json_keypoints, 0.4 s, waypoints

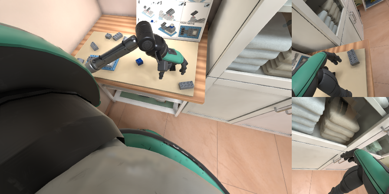R 527 -359 116, -1 0 -100, 99 -17 -1, 96, tips 15 -12 123, 21 106 124, 4 106 125, -13 107 122, -28 104 102. L 410 138 77, -1 0 -100, -77 64 0, 86, tips 15 4 124, 24 -97 125, 6 -98 125, -10 -40 66, -22 -39 60. Base. Camera 112 39 466, 33 30 -90, 56 -82 -8
{"right": {"points": [527.4, -358.4, 235.6, 469.4, -349.0, 115.9, 583.8, -368.5, 115.3], "thumb": [15.0, -12.0, 123.1], "index": [21.1, 105.6, 124.2], "middle": [4.0, 106.3, 125.3], "ring": [-12.5, 106.7, 121.6], "little": [-28.1, 104.4, 102.2]}, "left": {"points": [411.0, 137.8, 197.1, 369.5, 171.7, 77.4, 451.2, 104.1, 76.9], "thumb": [14.9, 3.6, 124.3], "index": [24.2, -97.4, 125.0], "middle": [6.3, -97.5, 125.0], "ring": [-9.9, -40.2, 66.0], "little": [-21.6, -39.0, 59.9]}, "base": [0.0, 0.0, 0.000]}

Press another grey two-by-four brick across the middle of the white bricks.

{"right": {"points": [527.6, -358.5, 235.3, 469.7, -349.0, 115.6, 584.0, -368.5, 114.9], "thumb": [14.9, -12.0, 123.1]}, "left": {"points": [427.8, 66.3, 181.7, 392.3, 106.6, 61.9, 461.9, 26.0, 61.5], "thumb": [15.4, 4.2, 124.2], "index": [24.1, -97.6, 125.0], "middle": [6.3, -97.3, 125.0], "ring": [-9.9, -40.1, 65.4], "little": [-21.4, -39.0, 60.0]}, "base": [0.0, -0.1, 0.000]}
